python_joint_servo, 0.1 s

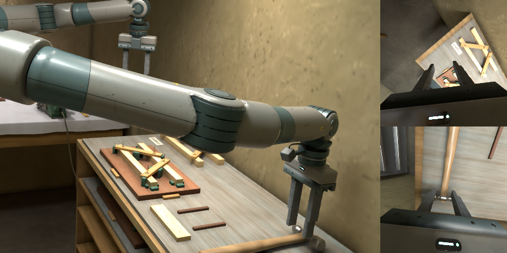R joints 78 40 -84 56 84 -83 -160, 746 -433 59, 0 0 -100, 8 100 0, 50. L joints 88 49 -77 83 87 -101 -90, 675 381 237, 0 0 -100, 82 -57 0, 61. Torso joints 800. Base. Camera -34 -1132 582, 51 81 -29, 85 -51 9
right.servo_j([1.359, 0.703, -1.468, 0.977, 1.458, -1.449, -2.792])
right.gripper.move(0.050)
left.servo_j([1.540, 0.848, -1.344, 1.453, 1.522, -1.766, -1.575])
left.gripper.move(0.061)
torso.move(0.800)
base.move(0.000, 0.000, 0.000)

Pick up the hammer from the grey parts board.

right.servo_j([1.358, 0.703, -1.469, 0.981, 1.457, -1.449, -2.788])
left.servo_j([1.540, 0.848, -1.344, 1.451, 1.522, -1.766, -1.577])
